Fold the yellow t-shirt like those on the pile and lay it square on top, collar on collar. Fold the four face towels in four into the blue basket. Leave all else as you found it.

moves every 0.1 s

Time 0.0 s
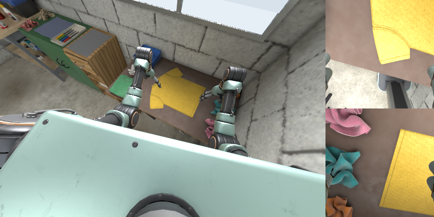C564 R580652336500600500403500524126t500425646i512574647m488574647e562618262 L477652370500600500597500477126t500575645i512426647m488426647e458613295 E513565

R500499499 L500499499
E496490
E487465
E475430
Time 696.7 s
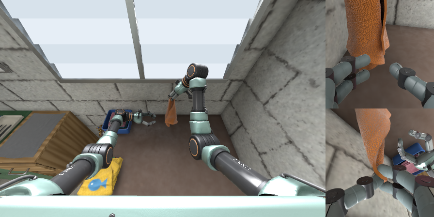C549 R515616374460588524438492422000t500497641i512505644m488505644e541605291 L484664364593534510510500401026t500522646i512479646m488479647e434613285 E500550

hold
hold
hold
hold
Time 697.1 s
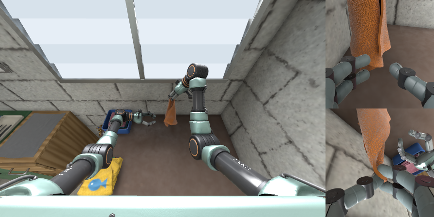C549 R515616374459588524437492422000t500497641i512505644m488505644e541605291 L484664365593534510511500401026t500522646i512479646m488479647e434613285 E500550

hold
hold
hold
hold
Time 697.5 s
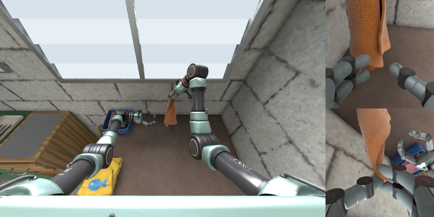C549 R515616374460588524437492422000t500497641i512505644m488505644e541605291 L484664365593534510511500401026t500522646i512479646m488479647e434613285 E500550

hold
hold
hold
hold
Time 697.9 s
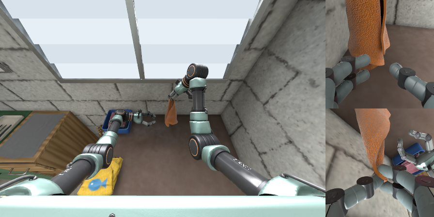C549 R515616374460588524437492422000t500497641i512505644m488505644e541605291 L484664365593534510511500401026t500522646i512479646m488479647e434613285 E500550

hold
hold
hold
hold
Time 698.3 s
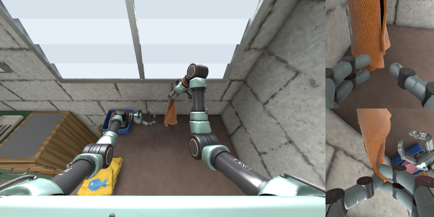C549 R515616374460588524437492422000t500497641i512505644m488505644e541605291 L484664365593534510511500401026t500522646i512479646m488479647e434613285 E500550

hold
hold
hold
hold
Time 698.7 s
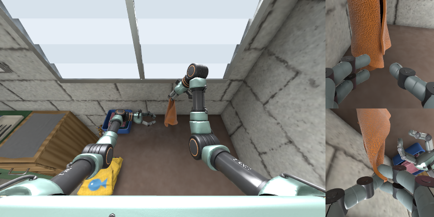C549 R515616374460588524437492422000t500497641i512505644m488505644e541605291 L484664365593534510511500401026t500522646i512479646m488479647e434613285 E500550

hold
hold
hold
hold
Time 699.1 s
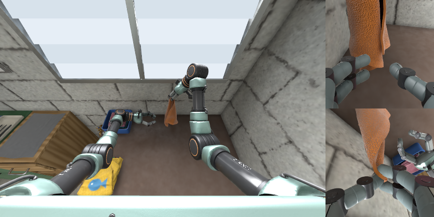C549 R515616374460588524437492422000t500497641i512505644m488505644e541605291 L484664365593534510511500401026t500522646i512479646m488479647e434613285 E500550

hold
hold
hold
hold
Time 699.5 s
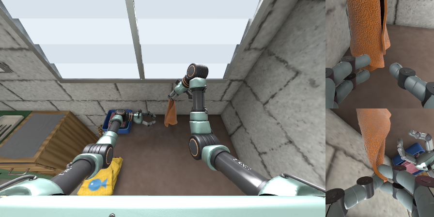C549 R515616374460588524437492422000t500497641i512505644m488505644e541605291 L484664365593534510511500401026t500522646i512479646m488479647e434613285 E500550

hold
hold
hold
hold
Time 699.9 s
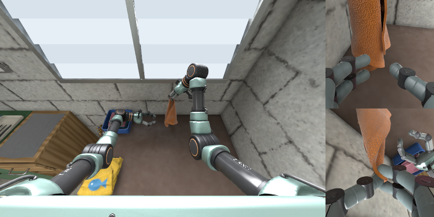C549 R515616374460588524437492422000t500497641i512505644m488505644e541605291 L484664365593534510511500401026t500522646i512479646m488479647e434613285 E500550

hold
hold
hold
hold
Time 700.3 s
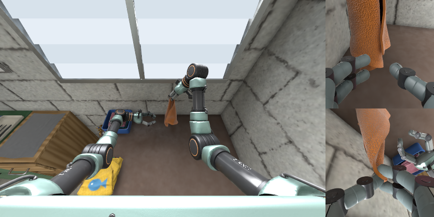C549 R515616374460588524437492422000t500497641i512505644m488505644e541605291 L484664365593534510511500401026t500522646i512479646m488479647e434613285 E500550

hold
hold
hold
hold
hold
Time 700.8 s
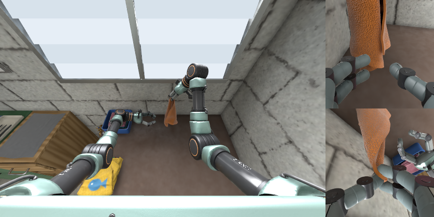C549 R515616374460588524437492422000t500497641i512505644m488505644e541605291 L484664365593534510511500401026t500522646i512479646m488479647e434613285 E500550

hold
hold
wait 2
R501498496497506502500 L501499497t500501500i500499500m500499500
R502498494494512504500 L502499497501499501500
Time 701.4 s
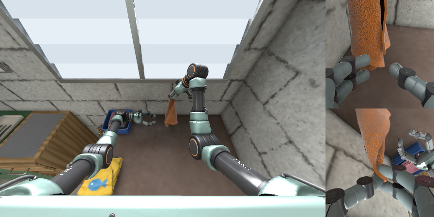C549 R515616373459588523435490424000t500497641i512505644m488505644e541605291 L484664364593534510511500401026t500522646i512479646m488479647e434614285 E500550

R503498493493515505500 L503499497
R503498493493515505500 L503498497500498500500
R502499493493515505500 L503498497
R502499493493515504500 L503499497500499500500
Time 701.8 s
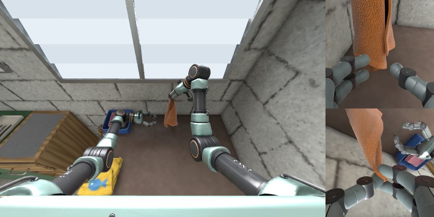C549 R516616371458588523422478441000t500497641i512505644m488505644e542607290 L485664364593535512513500401028t500523646i512478646m488478647e434615282 E500550

R502499493493515504500 L503499497500499500500
R502498493493515505500 L503499497500498500500
R502499493493515505500 L503500497
R503498493493514505500 L503499497501499500500
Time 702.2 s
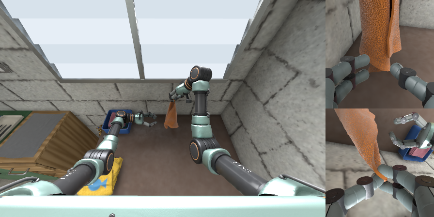C549 R517616369458587524413468462000t500497641i512505644m488505644e542608288 L486665363593535514515500401028t500523646i512478646m488478647e435617280 E500550

R502499495495508503500 L502499497
R501499498498503501500
hold
hold
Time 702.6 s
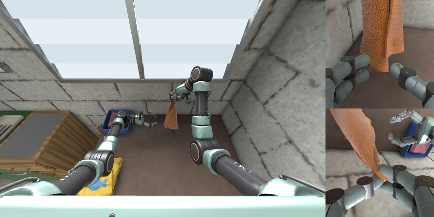C549 R517616368457587523411464470000t500497641i512505644m488505644e542609288 L486665363593535514515501401028t500523646i512478646m488478647e435617279 E500550

hold
hold
R500498498
L501498498
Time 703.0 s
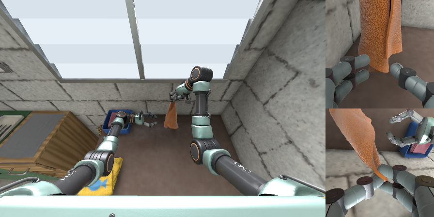C549 R517616368457587523411464470000t500497641i512505644m488505644e542608288 L486665363593535514515501401028t500523646i512478646m488478647e435617279 E500550

hold
hold
hold
hold
